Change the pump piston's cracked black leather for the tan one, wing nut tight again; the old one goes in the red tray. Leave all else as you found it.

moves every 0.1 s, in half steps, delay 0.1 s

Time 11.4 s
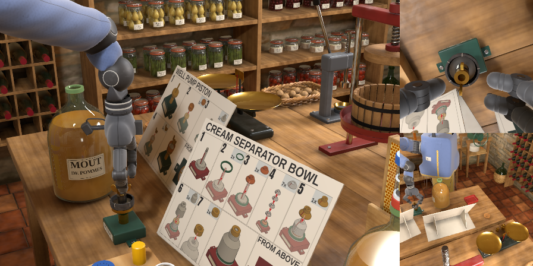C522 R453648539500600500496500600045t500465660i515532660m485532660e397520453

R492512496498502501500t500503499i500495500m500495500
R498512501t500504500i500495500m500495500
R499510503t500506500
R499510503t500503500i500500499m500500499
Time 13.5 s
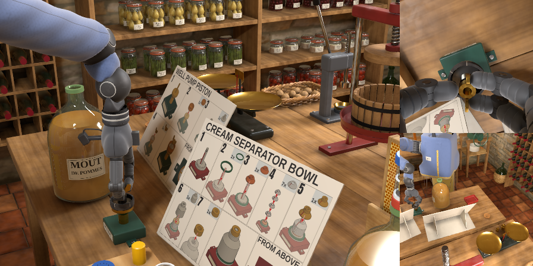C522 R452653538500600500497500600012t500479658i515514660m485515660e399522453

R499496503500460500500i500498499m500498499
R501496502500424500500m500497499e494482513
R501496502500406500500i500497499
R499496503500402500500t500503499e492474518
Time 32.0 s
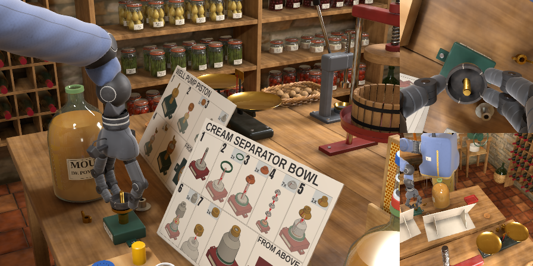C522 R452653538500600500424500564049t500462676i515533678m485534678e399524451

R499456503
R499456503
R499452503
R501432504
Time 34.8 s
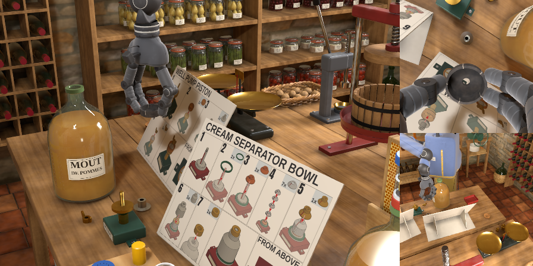C522 R465613591500600500417500556049t500462676i515533678m485534678e400506504

B472553554
B473553554
B474552552
B477545545
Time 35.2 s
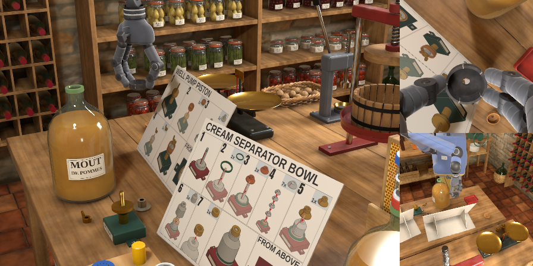C522 R450613645500600500409500542049t500462676i515533678m485534678e399506548

R499498498 B482537537
B488526526
B493514514
hold
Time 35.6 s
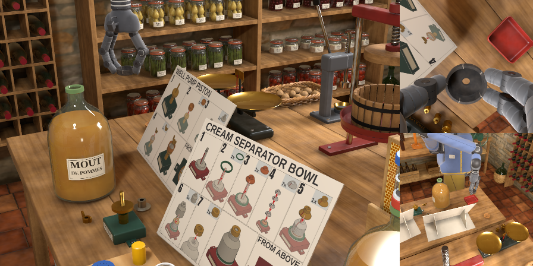C522 R439613672500600499406500535049t500462676i515533678m485534678e396506570

hold
hold
hold
hold
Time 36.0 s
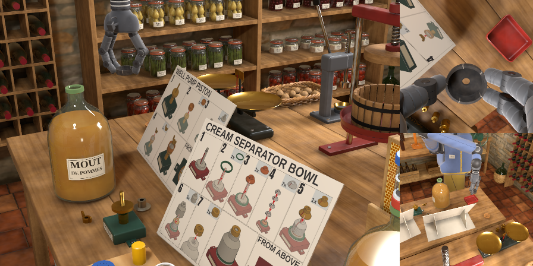C522 R439613671500600500406500535049t500462676i515533678m485534678e396506570

hold
hold
R494498500
R465498498500506500500
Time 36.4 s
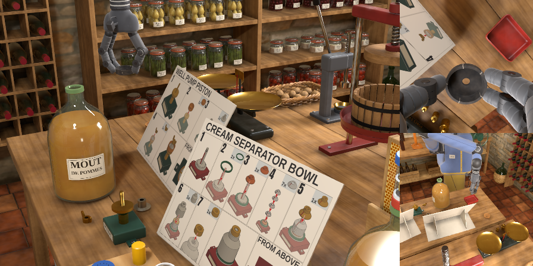C522 R438613671500600500406500535049t500462676i515533678m485534678e396506570

R435498496500514500500
R404504492500524500500e489482474
R388520489500534500500e487480475
R393550492500540500500e512514479
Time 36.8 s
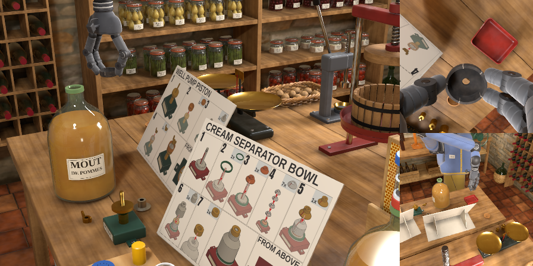C522 R420615669501600500414501551049t500462676i515533678m485534678e394503564

R413582493501544502500e536550489
R439608494499546503500e551572499
R458616496501544502500e552580509
R470618498501540502500e551582511
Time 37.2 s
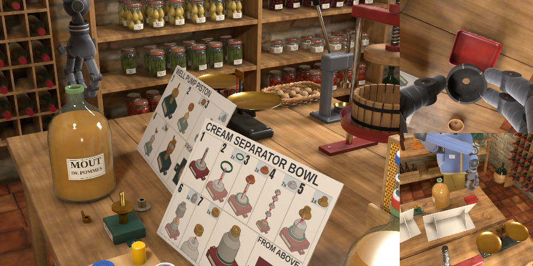C522 R406638667500600499436501577049t500462676i515533678m485534678e403516564

R480608499501532502500e545578513
R489588500500522500500e534564511
R494562500500514500500e522546509
R496530501
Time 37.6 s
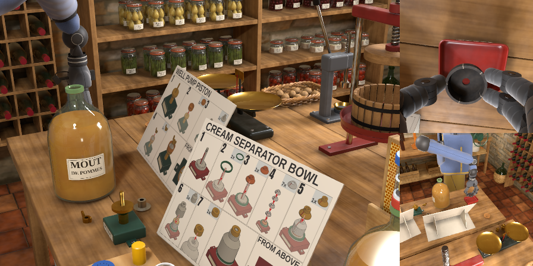C522 R403658667499600499452500587049t500462676i515533678m485534678e410529567

hold
hold
hold
R489522504502498499500
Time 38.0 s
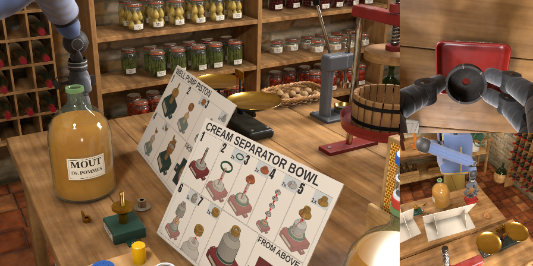C522 R403659667500600499452500588049t500462676i515533678m485534678e410529568

R484546508502496499500
R488550507
R495542504
R498536501e508522510
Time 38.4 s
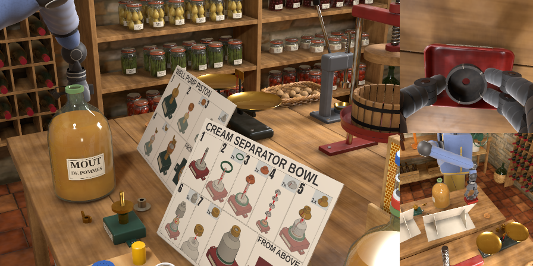C522 R401669668500600500450500587049t500462676i515533678m485534678e414537570

R497530499e505516509
R496518499e506516504
Re504512501
hold
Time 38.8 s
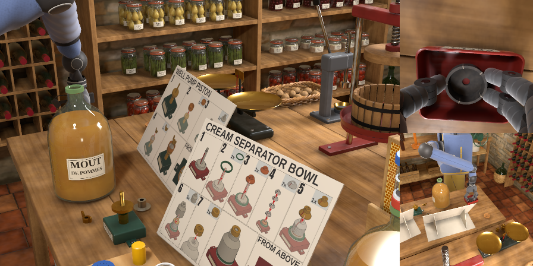C522 R401674668500600500450500587049t500462676i515533678m485534678e414539571

hold
Rt500507499i500495499m500494499
Rt500502500i500498500m500498500
Rt500499500i500501500m500501500
Rt500498500i500502500m500502500
Rt500497500i500503500m500503500
Rt500498500
hold
Rt500501500i500503500m500502500
R499492503m500502500
R499464503
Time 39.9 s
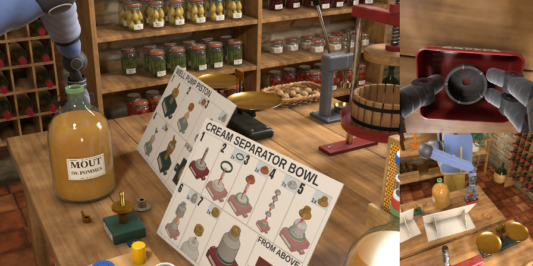C522 R401674668500600500450500587056t500459677i515537678m485537678e414539571

R504438505
R527440522i500501500
R556456544e489480527
R579474561
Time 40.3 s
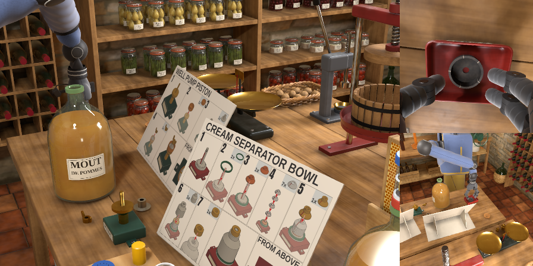C522 R405663671500600501450499587057t500459677i515539678m485539678e412532572

R591486571
R594494572499500498500e495514570
R595496574e492516579
R595498574e491522582
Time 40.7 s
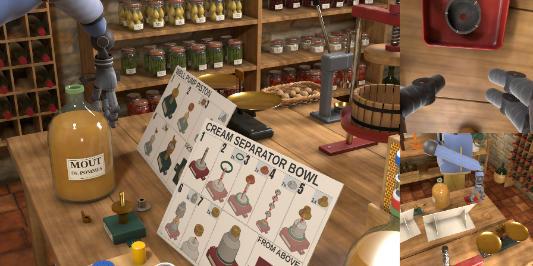C522 R426660686499600500450500587057t500459677i515539678m485539678e410534587

R597504574e491530586
R593510571e489536589
R585514565
R560522549
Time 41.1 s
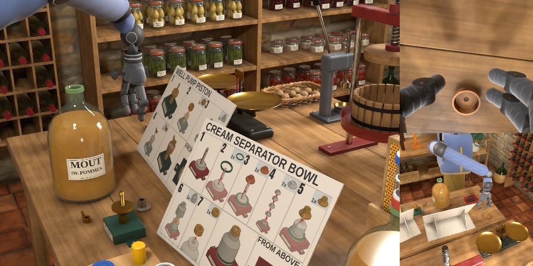C522 R447662701498600500450499587057t500459677i515539678m485539678e408541606

R536524530
R517516513
hold
hold
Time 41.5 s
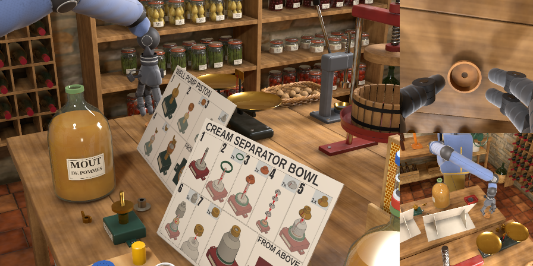C522 R455666707499600500450500587057t500459677i515539678m485539678e407545612

hold
R502510499t500496500i500504500m500505500
R506522498i500505500
R504528499t500496500
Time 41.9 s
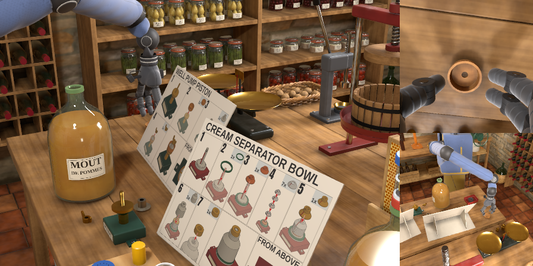C522 R455667707500600500450500587060t500458677i515540678m485540678e408547612

R498526501
R496522501
R498518501
R497510499
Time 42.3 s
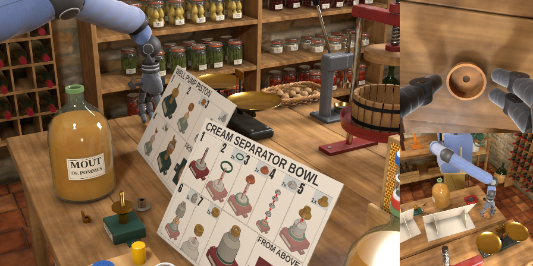C522 R455673707500600500450500587066t500455676i515543678m485543678e409551612

hold
R498498501
hold
Rt500504500i500496500m500496500
Rt500505500i500495500m500495500
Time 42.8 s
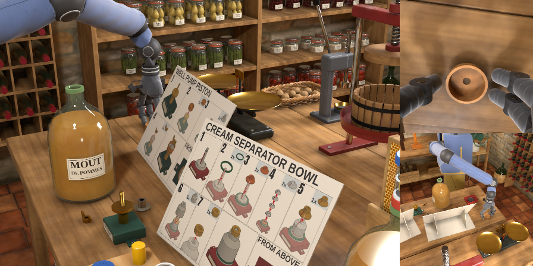C522 R455674707500600500450500587066t500455676i515543678m485543678e409551612

Rt500505500i500495500m500495500
Rt500505500i500495500m500495500
Rt500505500i500495500m500495500
Rt500505500i500495500m500495500
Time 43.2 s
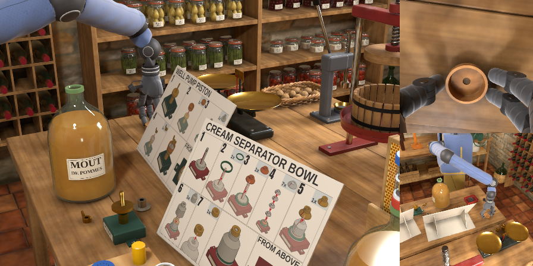C522 R455674707500600500450500587054t500461677i515538678m485538678e409551612

Rt500501500i500495500m500499500
Rt500502499i500498499m500498499
Rt500506499i500496499m500495499
Rt500511497i500494498m500493498
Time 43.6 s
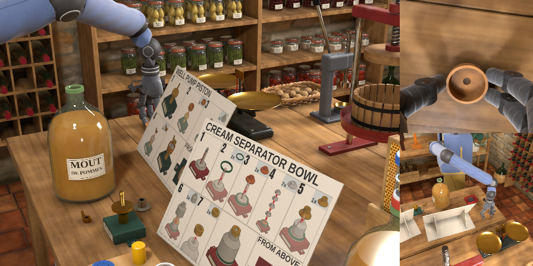C522 R455674707500600500450500587051t500462677i515535678m485536678e409551612

R498494501m500493499
R498474501t500511498i500493499m500492499
R498448501t500510498i500492499e489470504
R497422499
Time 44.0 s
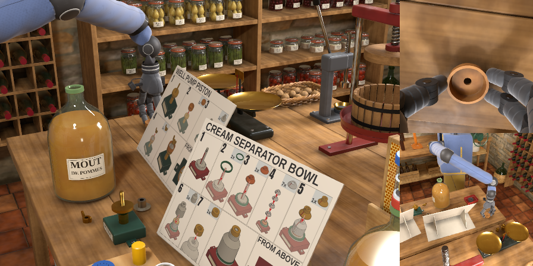C522 R456669707500600500450500587049t500464676i515536678m485536678e408547612

R496402501
R498390501
R498382501e469440509
R498380501e464438513
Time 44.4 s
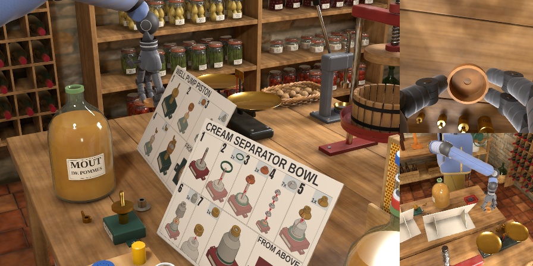C522 R455646706500600501450500587049t500464676i515535678m485536678e403534610

R497380497
R498386477498496501500
R501398449498494501500
R499420420500492500500
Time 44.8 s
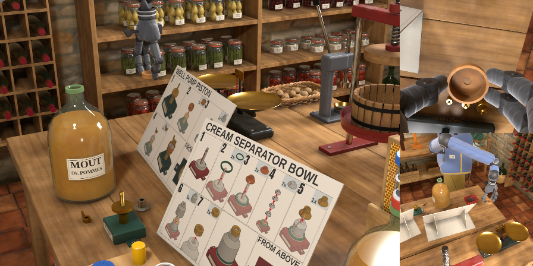C522 R455622701501600500448500585049t500464676i515535678m485536678e397519606

R500440398501490502500e500450411
R499456386499488503500e499454403
R499466384498488501500e498464401
R499472384498488501500e499472396
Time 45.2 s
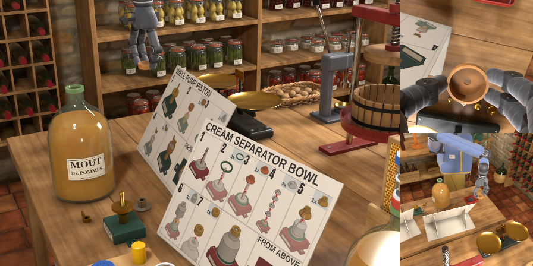C522 R455611677501600501441500581049t500464676i515535678m485536678e396508582

R499476384499486503500e496476400
R498482382498486501500e492478401
R497484380498486501500e488482402
R498486382498484501500e485486405
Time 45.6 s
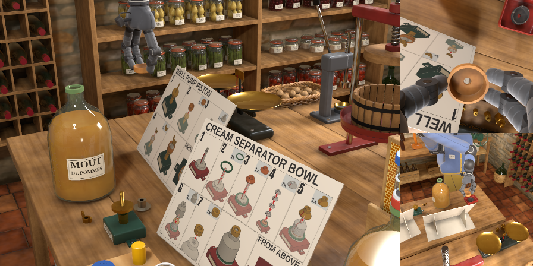C522 R455608651501600501433500574049t500464676i515535678m485536678e394502558

R499488384498484501500e484488408
R498492382498484501500e480490409
R498492382499484503500e476492411
R497492380498484501500e475496413
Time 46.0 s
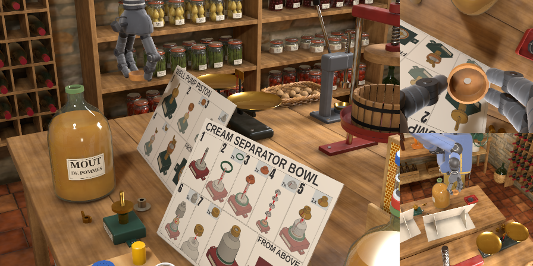C522 R455606624500600501424500565049t500464676i515535678m485536678e388499536

R498492382498484501500e474498416
R498494382498484501500e471500419
R498498382498484501500e470502422
R498498382498486501500e470504422
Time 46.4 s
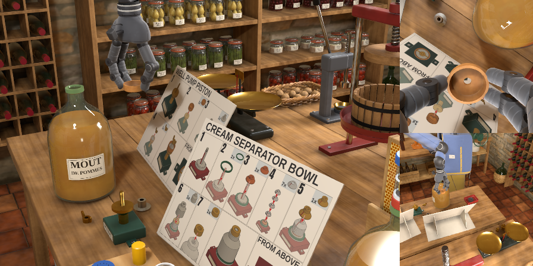C522 R455605597500600501416500555049t500464676i515535678m485536678e380499516

R499502384498486501500e469508426
R499512386498486501500e470514428
R497524386497486499500e474520428
R497536393497486499500e479526431
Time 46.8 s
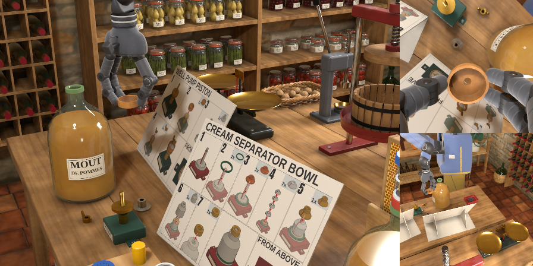C522 R455609571500600501411500545049t500464676i515535678m485536678e373501498

R498550399498488501500e488540432
R498570411498488501500e506568428
R499586426497488499500e512576434
R498596448497490499500e521580446
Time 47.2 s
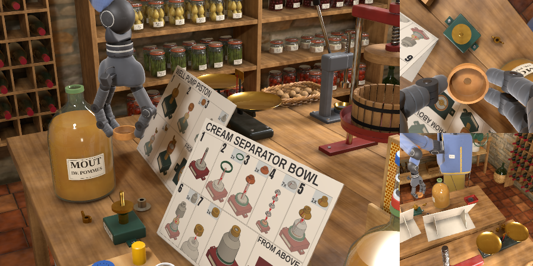C522 R455624551500600501407500536049t500464676i515535678m485536678e372514482

R495594470500492500500e525582457
R497578486500496500500e522562473
R499552496499498498500
R496522501
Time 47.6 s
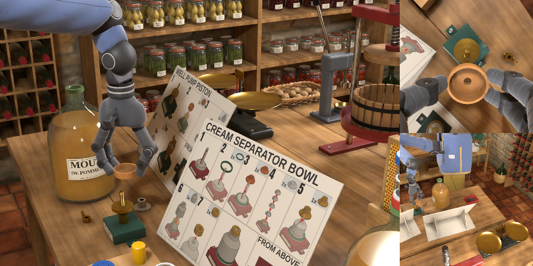C522 R455641546500600501405499533049t500464676i515535678m485536678e375525477

hold
hold
hold
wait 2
R499496503
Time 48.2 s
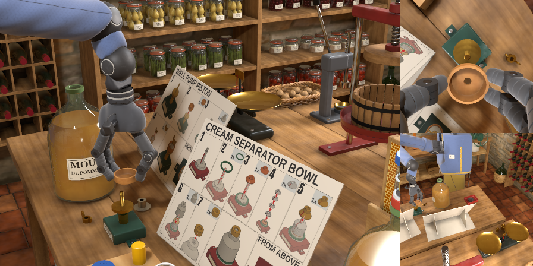C522 R455643546500600500405500532049t500464676i515535678m485536678e376527476

hold
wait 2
R493500486
R489504470
R488506462501500502500
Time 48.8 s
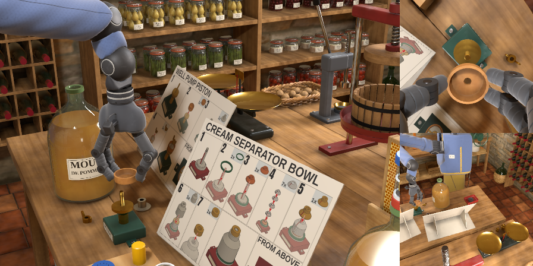C522 R454643544500600500405500532049t500464676i515535678m485536678e374528473

R490506465
R493506481
R497506497
R497508503
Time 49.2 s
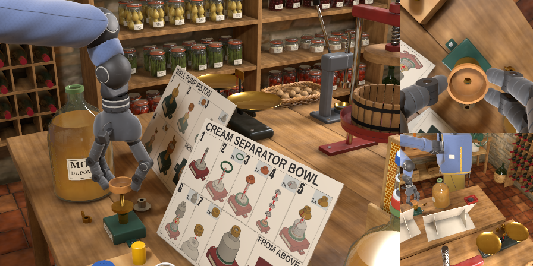C522 R453645538499600501405499532049t500464676i515535678m485536678e372530470

R497512503e508522493
R498522501e512540487
R498532501
R498536501
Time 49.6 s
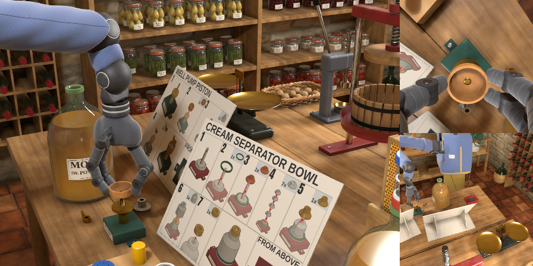C522 R453650538499600501405499532049t500464676i515535678m485536678e374536469

R496530501
R496518501
hold
hold
